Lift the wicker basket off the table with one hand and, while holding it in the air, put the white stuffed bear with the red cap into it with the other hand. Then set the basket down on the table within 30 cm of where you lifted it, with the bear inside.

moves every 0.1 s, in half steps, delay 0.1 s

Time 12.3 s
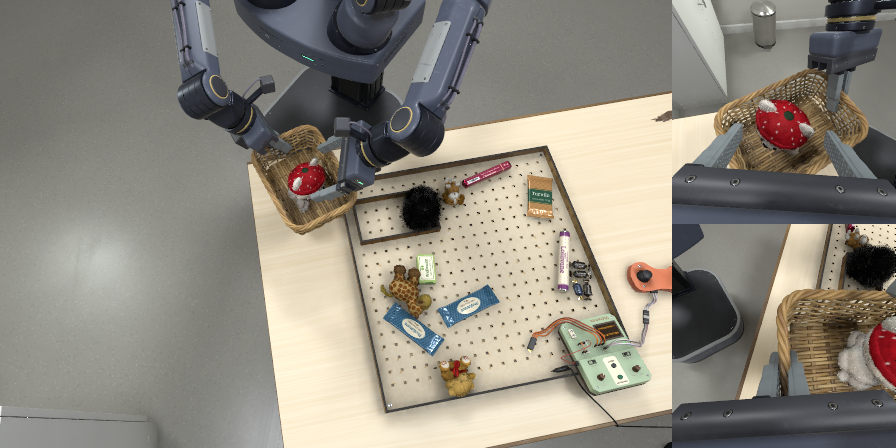C567 R468723390552585509548479415007e422658460 L486704363430571507510500600096e556636429

R499506502498502499500 L566440497501502515500
R497516503498506499500 L560448497502502513500
R491534501498512499500 L545462498501500511500
R489548503498518499500e477506499 L527474501500500506500
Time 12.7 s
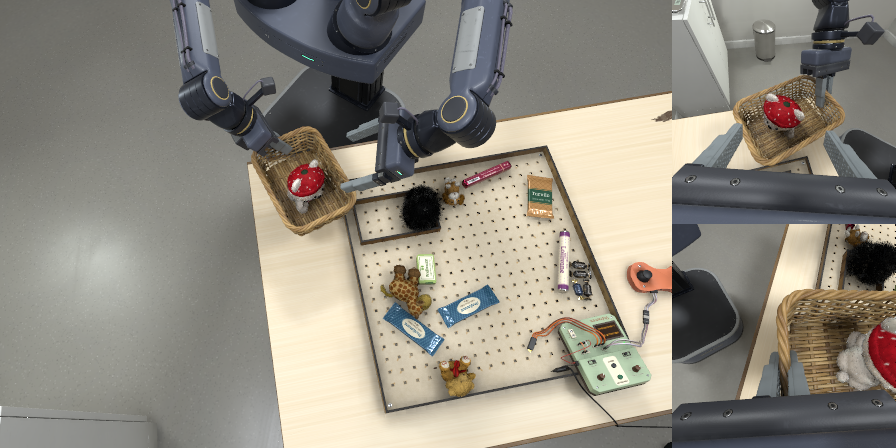C567 R468725390552585508546479414007e422657460 L502690362424564508510500599096e560636433

R489554503498518499500 L512486502
R491554503498516499500
R493544502498510499500
R497536501498506499500
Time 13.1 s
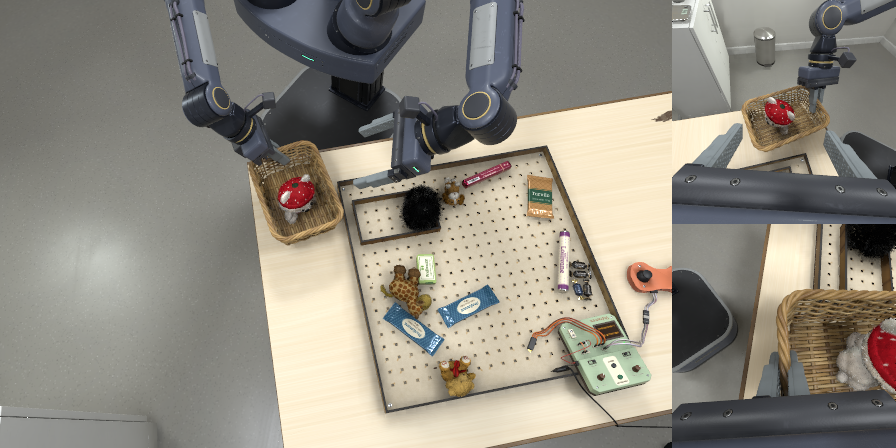C567 R466737390553585501534479408007e417659461 L506687361422562508510500599096e561636434

R497528501
R499524504500500500531
R499516502
R499508502
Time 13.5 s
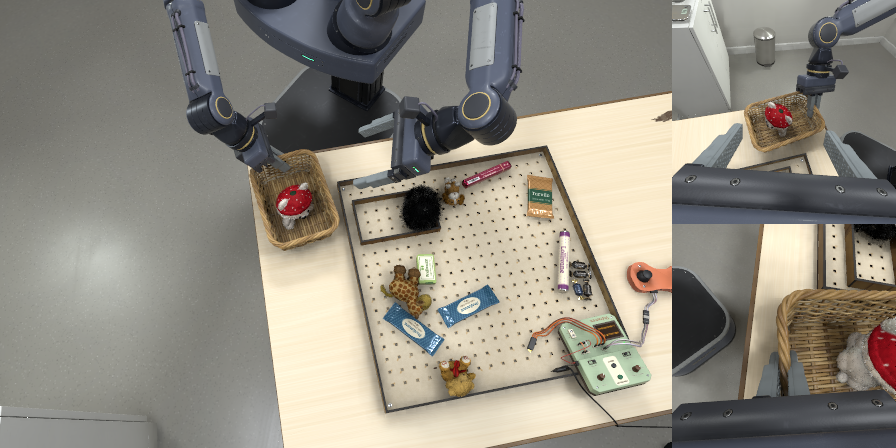C567 R466743390553585499532479408007e417662460 L506687361422562508510500599096e561636434

hold
hold
hold
hold
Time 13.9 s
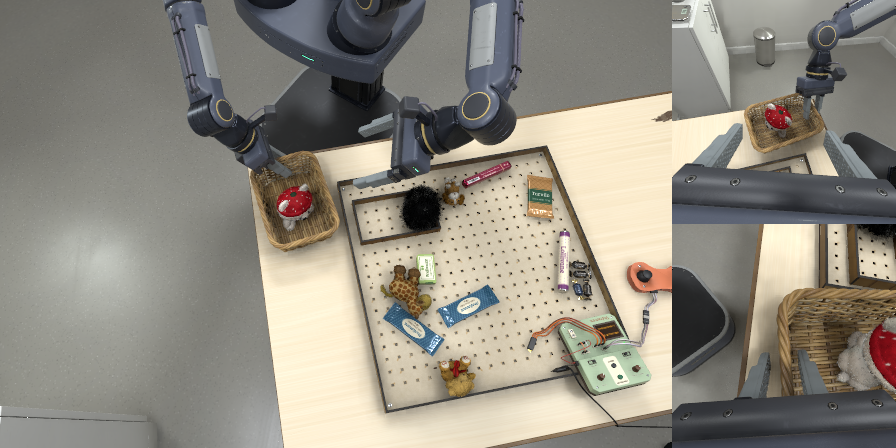C567 R466745390553585499532479408038e417662459 L506687361422562508510500599096e561636434

hold
hold
R497492503
R493484502
R485470501
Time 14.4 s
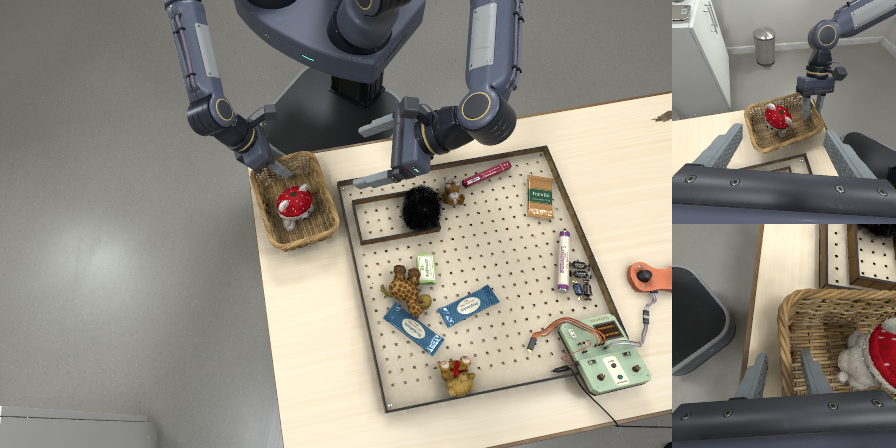C567 R465745390553585499532479408038e417662459 L506687361422562508510500599096e561636434

R478456503
R472442503
R468436502
R463428503
